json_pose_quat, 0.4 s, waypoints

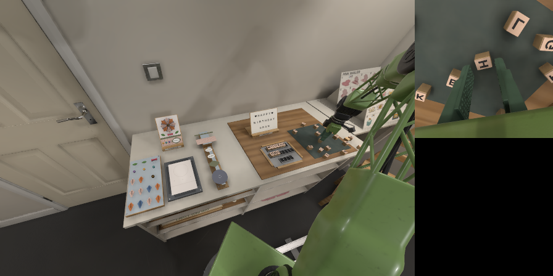R 908 -71 42, 0 0 -100, -100 2 0, 33. Base. Camera 8 236 687, 59 36 -73, 52 -85 0
{"arm": {"position": [0.908, -0.071, 0.042], "rotation": [0.001, 0.699, -0.715, 0.001], "gripper": 0.033}, "base": [0.000, 0.000, 0.000]}

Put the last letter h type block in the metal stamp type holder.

{"arm": {"position": [0.908, -0.073, 0.033], "rotation": [-0.021, 0.701, -0.712, -0.025]}}
